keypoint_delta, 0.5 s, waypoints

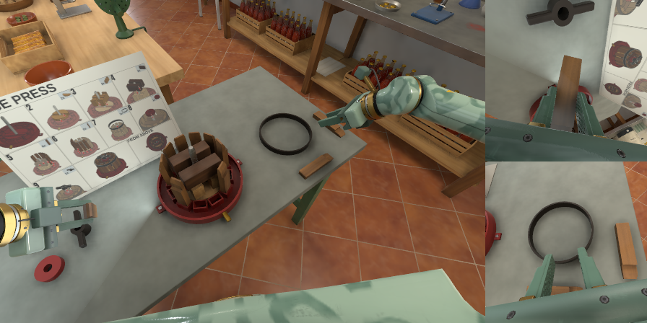R 249 457 475, -50 75 43, 68 4 73, 35. L -349 461 189, 27 83 49, -20 -45 87, 29. Base. Camera 592, 0 82 58, 100 0 0

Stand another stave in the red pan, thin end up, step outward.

R576580559502476549515473536 L585512571555493477579453498 B500500500
